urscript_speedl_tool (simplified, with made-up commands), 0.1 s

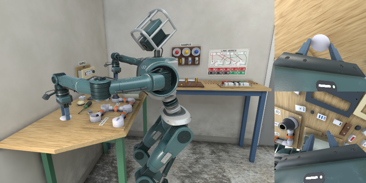R -199 276 1398, -6 100 -2, -37 0 93, 42. L -408 353 831, 0 100 0, -64 0 77, 60. Base. Camera 1277, -1 26 96, 100 4 0

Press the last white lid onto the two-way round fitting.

right: speedl(in_tool([0.000, 0.000, 0.000, 0.00, 0.00, 0.00]), a=5)
right: rq_move(157)
left: speedl(in_tool([-0.228, 0.051, -0.032, 0.03, 0.00, 0.05]), a=5)
left: rq_move(138)
set_base([0.000, 0.000, 0.00])
